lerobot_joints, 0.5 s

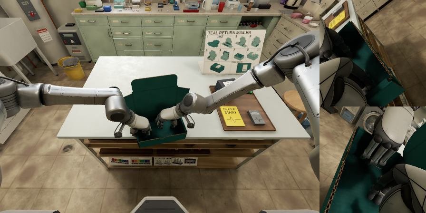R joints 85 42 -127 101 -27 -2 103, 515 -38 820, 6 -2 -100, 15 99 -1, 35, tips 14 26 134, 25 77 136, 6 76 135, -11 77 131. L joints 64 52 -86 108 -110 45 173, 461 103 827, 4 23 -97, -20 96 22, 19, tips 16 -35 133, 24 -69 134, 6 -71 134, -11 -68 130. Torso joints 757. Base. Head 0 50. Camera 127 -1 1452, 64 0 -77, 0 -100 0
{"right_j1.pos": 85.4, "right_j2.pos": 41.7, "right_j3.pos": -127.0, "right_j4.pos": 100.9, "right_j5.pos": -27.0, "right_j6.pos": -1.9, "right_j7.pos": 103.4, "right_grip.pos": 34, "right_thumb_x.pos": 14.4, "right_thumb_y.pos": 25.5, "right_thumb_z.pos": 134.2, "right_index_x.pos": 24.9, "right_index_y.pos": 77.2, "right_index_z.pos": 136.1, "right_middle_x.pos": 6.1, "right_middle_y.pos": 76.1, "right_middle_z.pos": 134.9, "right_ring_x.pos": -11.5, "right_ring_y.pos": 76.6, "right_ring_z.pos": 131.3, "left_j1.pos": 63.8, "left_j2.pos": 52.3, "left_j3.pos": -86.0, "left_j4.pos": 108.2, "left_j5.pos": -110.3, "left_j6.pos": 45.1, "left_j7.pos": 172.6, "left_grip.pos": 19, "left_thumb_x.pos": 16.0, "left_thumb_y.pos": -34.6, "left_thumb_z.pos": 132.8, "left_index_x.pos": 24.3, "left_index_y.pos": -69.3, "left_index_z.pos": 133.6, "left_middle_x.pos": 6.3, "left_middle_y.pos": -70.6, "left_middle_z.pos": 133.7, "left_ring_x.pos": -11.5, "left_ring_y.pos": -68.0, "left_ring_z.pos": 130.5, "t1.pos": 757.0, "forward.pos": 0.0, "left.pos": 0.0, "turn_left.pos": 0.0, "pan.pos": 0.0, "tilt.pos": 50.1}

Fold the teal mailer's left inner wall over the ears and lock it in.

{"right_j1.pos": 86.0, "right_j2.pos": 40.0, "right_j3.pos": -128.9, "right_j4.pos": 100.0, "right_j5.pos": -26.5, "right_j6.pos": -2.6, "right_j7.pos": 103.9, "right_grip.pos": 38, "right_thumb_x.pos": 14.3, "right_thumb_y.pos": 25.7, "right_thumb_z.pos": 134.2, "right_index_x.pos": 25.8, "right_index_y.pos": 86.5, "right_index_z.pos": 137.0, "right_middle_x.pos": 6.1, "right_middle_y.pos": 75.5, "right_middle_z.pos": 135.0, "right_ring_x.pos": -11.4, "right_ring_y.pos": 76.2, "right_ring_z.pos": 130.8, "left_j1.pos": 63.5, "left_j2.pos": 51.9, "left_j3.pos": -86.6, "left_j4.pos": 107.2, "left_j5.pos": -110.2, "left_j6.pos": 45.3, "left_j7.pos": 171.8, "left_grip.pos": 0, "left_thumb_x.pos": 18.1, "left_thumb_y.pos": -60.6, "left_thumb_z.pos": 122.8, "left_index_x.pos": 23.2, "left_index_y.pos": -56.1, "left_index_z.pos": 130.3, "left_middle_x.pos": 6.2, "left_middle_y.pos": -64.4, "left_middle_z.pos": 132.3, "left_ring_x.pos": -11.5, "left_ring_y.pos": -64.4, "left_ring_z.pos": 129.5, "t1.pos": 755.3, "forward.pos": 0.1, "left.pos": 0.1, "turn_left.pos": 0.0, "pan.pos": -0.1, "tilt.pos": 50.0}
